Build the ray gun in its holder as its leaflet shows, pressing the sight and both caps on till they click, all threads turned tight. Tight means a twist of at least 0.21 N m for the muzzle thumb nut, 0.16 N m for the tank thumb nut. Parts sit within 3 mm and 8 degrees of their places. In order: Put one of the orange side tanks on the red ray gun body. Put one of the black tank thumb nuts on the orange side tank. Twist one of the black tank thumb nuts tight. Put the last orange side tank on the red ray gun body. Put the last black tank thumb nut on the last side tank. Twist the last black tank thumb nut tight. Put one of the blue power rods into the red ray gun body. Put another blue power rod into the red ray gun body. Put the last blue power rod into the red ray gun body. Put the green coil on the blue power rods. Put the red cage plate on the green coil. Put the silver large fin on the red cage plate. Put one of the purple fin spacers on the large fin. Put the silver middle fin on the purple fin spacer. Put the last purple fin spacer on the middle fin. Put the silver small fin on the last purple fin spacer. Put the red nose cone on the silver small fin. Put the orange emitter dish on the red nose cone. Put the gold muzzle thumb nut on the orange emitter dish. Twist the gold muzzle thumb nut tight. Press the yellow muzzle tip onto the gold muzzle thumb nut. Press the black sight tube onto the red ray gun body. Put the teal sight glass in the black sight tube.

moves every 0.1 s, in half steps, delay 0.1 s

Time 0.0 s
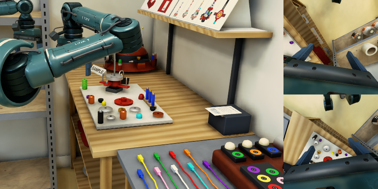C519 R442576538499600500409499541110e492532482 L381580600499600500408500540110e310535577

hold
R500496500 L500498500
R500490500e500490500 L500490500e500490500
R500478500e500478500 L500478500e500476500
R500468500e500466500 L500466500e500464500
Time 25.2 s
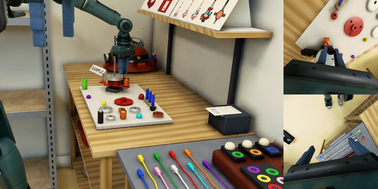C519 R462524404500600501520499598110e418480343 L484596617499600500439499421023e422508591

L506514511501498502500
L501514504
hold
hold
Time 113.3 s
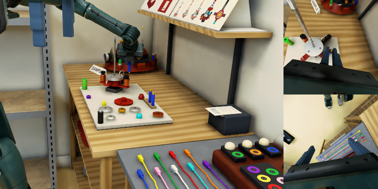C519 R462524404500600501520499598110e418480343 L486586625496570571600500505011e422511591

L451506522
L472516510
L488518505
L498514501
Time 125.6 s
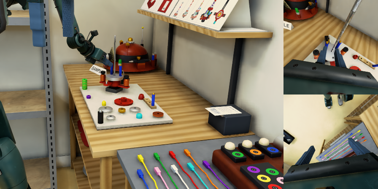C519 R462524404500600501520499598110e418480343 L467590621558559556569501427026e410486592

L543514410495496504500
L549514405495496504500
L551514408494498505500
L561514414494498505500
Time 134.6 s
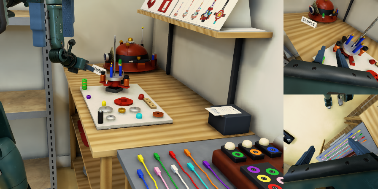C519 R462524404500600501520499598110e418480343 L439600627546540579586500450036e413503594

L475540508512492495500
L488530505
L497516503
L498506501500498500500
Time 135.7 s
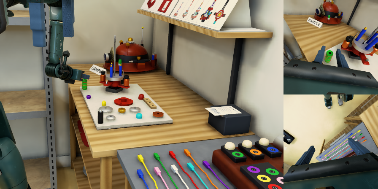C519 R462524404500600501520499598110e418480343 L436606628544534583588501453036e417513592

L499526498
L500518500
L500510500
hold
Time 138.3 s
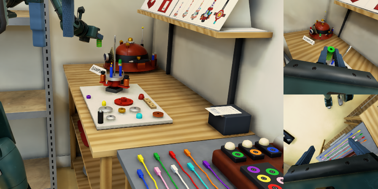C519 R462524404500600501520499598110e418480343 L457553628543535583589501454023e394468585

L561422502
L555434501e497484490
L543454501
L530472501
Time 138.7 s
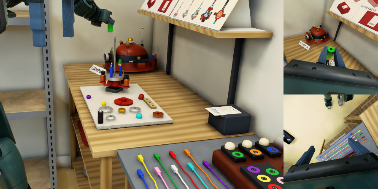C519 R462524404500600501520499598110e418480343 L469538628543535583589501454023e393464583

L517494502
L508510501
L503512500
hold
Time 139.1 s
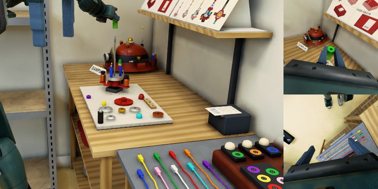C519 R462524404500600501520499598110e418480343 L473537628543535583589501454023e395465583

hold
hold
hold
L501518494
L500532490
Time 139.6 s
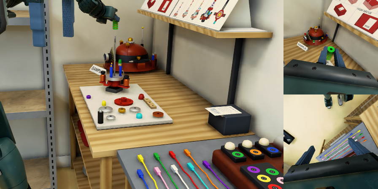C519 R462524404500600501520499598110e418480343 L472537628543534583589501454023e395466584

L500532490
L499520496
L500512497
L500512500
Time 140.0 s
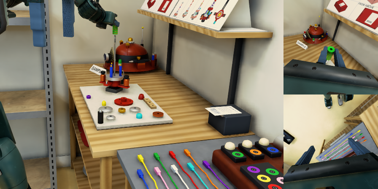C519 R462524404500600501520499598110e418480343 L472543627543534583589501453023e397469586

L500514500
L500514500
hold
hold
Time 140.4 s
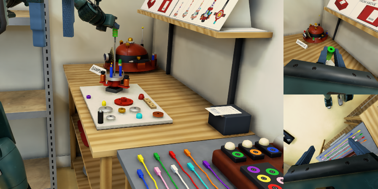C519 R462524404500600501520499598110e418480343 L472546627544534583589501453023e398471587

hold
L500528500
L500562500
L501592502
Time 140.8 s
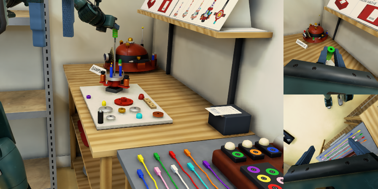C519 R461524404500600501520499598110e418480343 L472550627543535583589501453023e401475588

L501606502
L500614500
L499616498
L499616498
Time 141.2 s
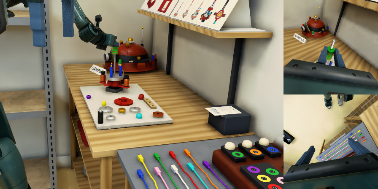C519 R462524404500600501520499598110e418480343 L472572627544534583588501453023e411492593

L499610498
L500578500
L500542500
L500514500
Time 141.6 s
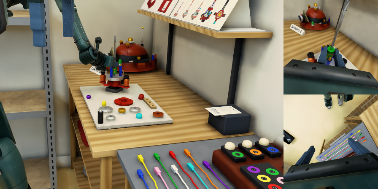C519 R462524404500600501520499598110e418480343 L472591627544534583588501453023e416506593

L499504498500500500510
L500502500500500500505
hold
hold
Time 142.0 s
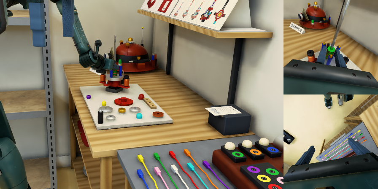C519 R462524404500600501520499598110e418480343 L472593627544534583588501453028e417506593

L499498498
L493494488
L486490473500500500516
L475486451497498503500
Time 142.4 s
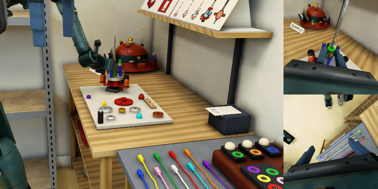C519 R462524404500600501520499598110e418480343 L471592624544534583588501453033e416505593

L465486433493496504500
L466496427487492506500
L477508431484488508500
L504524439482486510500
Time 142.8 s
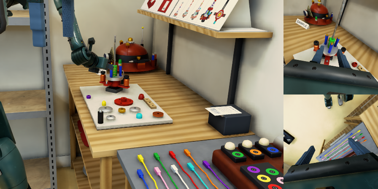C519 R462524404500600501520499598110e418480343 L464591610537543582591501458044e416503593

L531538443481486508500
L554550446478484508500
L567558443474482509500
L569558443474482509500
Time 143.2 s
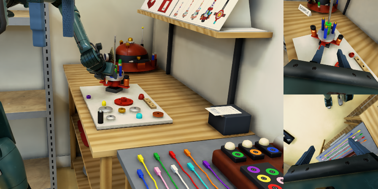C519 R462524404500600501520499598110e418480343 L473600598525558578595501469044e421515591

L566554445477484506500e548560473
L556546454480488504500e541548474
L540536467484492503500
L520530481491496502500
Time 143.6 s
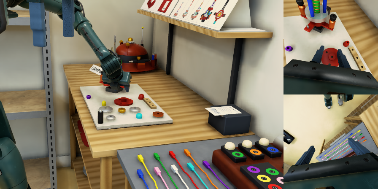C519 R462524404500600501520499598110e418480343 L485610588515569571598502478044e429526586

L509522492497498500500
L502512499
L500506500
hold
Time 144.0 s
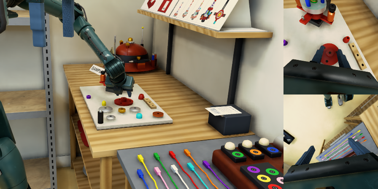C519 R462524404500600501520499598110e418480343 L486613587514570570598501479044e431528584

hold
hold
L501510502
L501522502
L500524500
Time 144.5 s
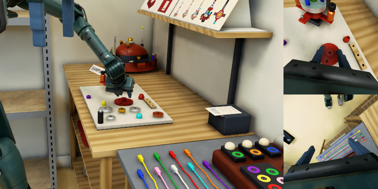C519 R462524404500600501520499598110e418480343 L486616587514570570598501479044e431530584

L500518500
hold
hold
hold
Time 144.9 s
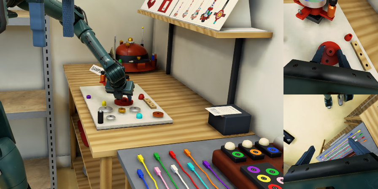C519 R462524404500600501520499598110e418480343 L486618587514570570598501479044e431531583

L500500500499500498473
hold
hold
hold
hold
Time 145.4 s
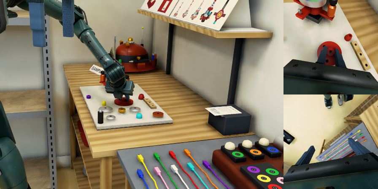C519 R462524404500600501520499598110e418480343 L486618587515570569598500479024e431531583

hold
L498494501500500500491
L498480501
L496456508
L488432517500502500500
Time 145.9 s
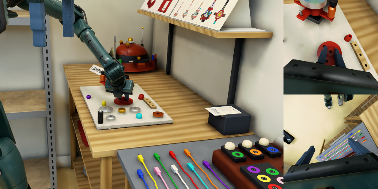C519 R462524404500600501520499598110e418480343 L486615587515570569598501479023e430528585

L480414529500504500500
L477406535501506502500
L475404536501506502500
L476402538500506500500
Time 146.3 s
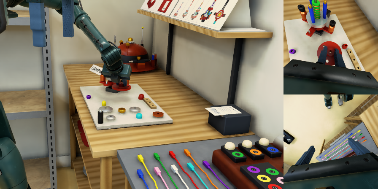C519 R462524404500600501520499598110e418480343 L482598593517570569597501476023e422512591

L476402538500504500500
L476404538500504500500
L476404538500506500500
L475402539500506500500e431424495
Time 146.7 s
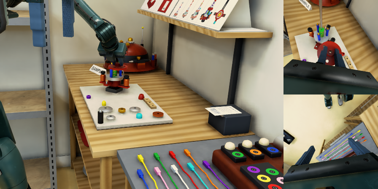C519 R462524404500600501520499598110e418480343 L477577601519571568596501472023e410493593

L475402536500504500500
L475404536500504500500
L478412533500506500500
L480426529
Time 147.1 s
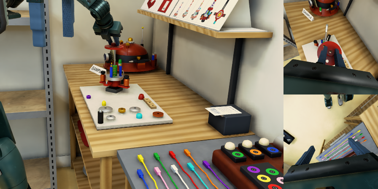C519 R462524404500600501520499598110e418480343 L472557609522571567595501469023e395479590

L485446523500502500500
L490466516500502500500
L496486511
L497504505
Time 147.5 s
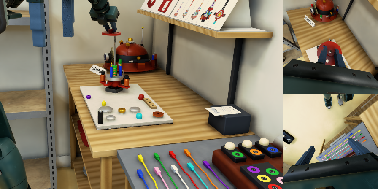C519 R462524404500600501520499598110e418480343 L470546613523571566594500467023e390474588

L497510503
L500508500
hold
hold
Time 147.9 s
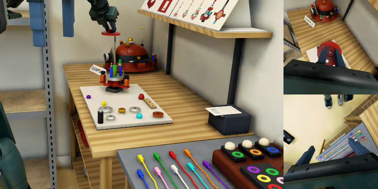C519 R462524404500600501520499598110e418480343 L469548614523571567594500467023e390475588

hold
hold
L504500517
L508500535
L510502544e504510505
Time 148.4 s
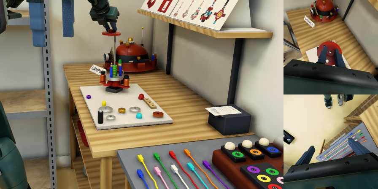C519 R462524404500600501520499598110e418480343 L470548617523571567594500467023e390475588

L510502544501502502500
L512500542
L510502541
L507506528
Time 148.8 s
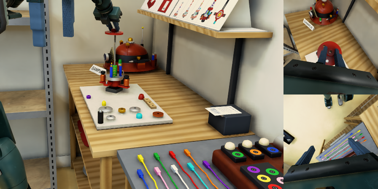C519 R462524404500600501520499598110e418480343 L473548626523571567594501466023e392477589

L503510513
L500510503
L500510500
L500512500
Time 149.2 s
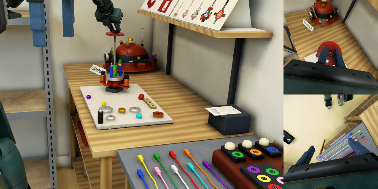C519 R462524404500600501520499598110e418480343 L473551628523571567594501466023e393477589

L500514500
hold
hold
hold
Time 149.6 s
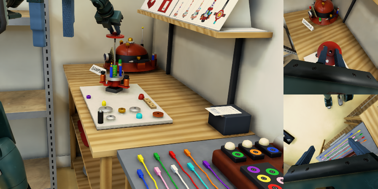C519 R462524404500600501520499598110e418480343 L473553628523571567594501466023e394478589

L500526500
L500556500
L500586500
L500598500
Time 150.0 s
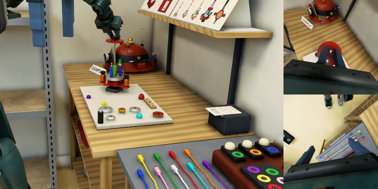C519 R462524404500600501520499598110e418480343 L473563628523571567594501466023e397482591

L500604500
L500598500
L499574498
L499542498
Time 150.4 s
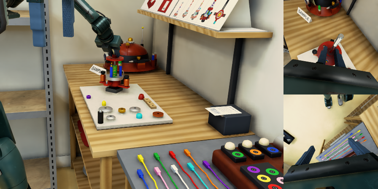C519 R462524404500600501520499598110e418480343 L473582628523571567594502466023e406491593

L500518500
L500512500
L500512500
L500512500
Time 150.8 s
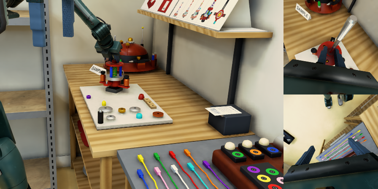C519 R462524404500600501520499598110e418480343 L473586628523571567594502466023e407493593

hold
hold
hold
L500502500500500500511
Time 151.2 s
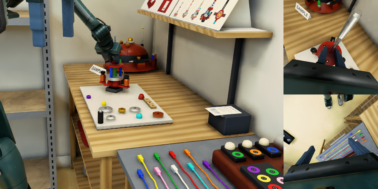C519 R462524404500600501520499598110e418480343 L473586628523570567594501466023e408493593

hold
hold
hold
L500498497
L497490490
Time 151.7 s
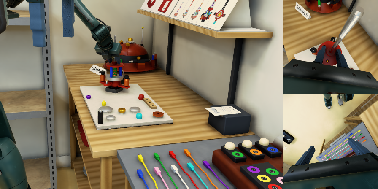C519 R462524404500600501520499598110e418480343 L472587628523570567594501466034e408493593

L493478479e482488500
L486460465
L483450452500500500538
L484458449498500501500
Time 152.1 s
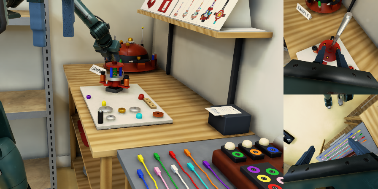C519 R462524404500600501520499598110e418480343 L470581622524570567594501466034e403489593

L489480449
L496514441494498502500
L502540431491498502500
L502558418488498505500
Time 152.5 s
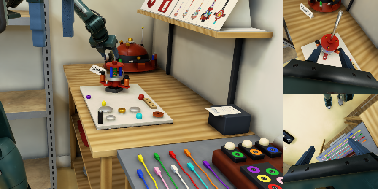C519 R461524404500600501520499598110e418480343 L469579610522573565594501466067e404489593

L502564411488498505500
L502566405487498503500
L502568405487496503500
L502568405488496505500
